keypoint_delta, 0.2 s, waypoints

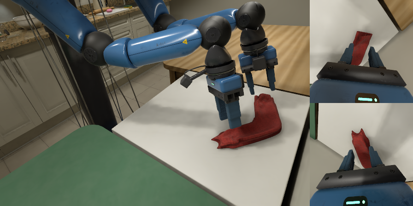R 159 336 373, 17 95 -27, -14 29 95, 46. L 306 337 508, 25 95 -19, 93 -29 -23, 46. Base. Camera 1199, -7 57 82, 99 12 0

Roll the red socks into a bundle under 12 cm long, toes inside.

R500495498461509504517498503 L502494497499508539495498483 B500500500
